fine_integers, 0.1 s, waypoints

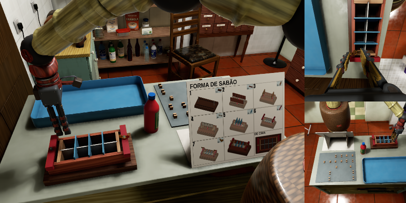R 609 530 150, 1 -1 -100, -98 18 -1, 35. Base. Camera -14 502 678, 71 -35 -61, -44 -90 1
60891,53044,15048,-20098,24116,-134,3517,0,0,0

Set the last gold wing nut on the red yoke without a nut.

59743,55686,14812,-20520,23740,-83,32,9,-11,0
